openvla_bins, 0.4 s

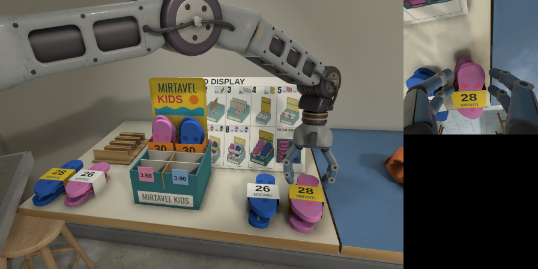R 280 115 744, -1 97 25, 95 8 -30, 67, tips 19 -42 147, 18 42 146, -18 42 146, -18 -42 146. Base. Camera 475, -4 -91 -41

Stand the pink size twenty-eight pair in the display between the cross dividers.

128 132 130 128 128 128 137 128 128 128 128 128 128 128 128 128 128 128 128 128 128 128
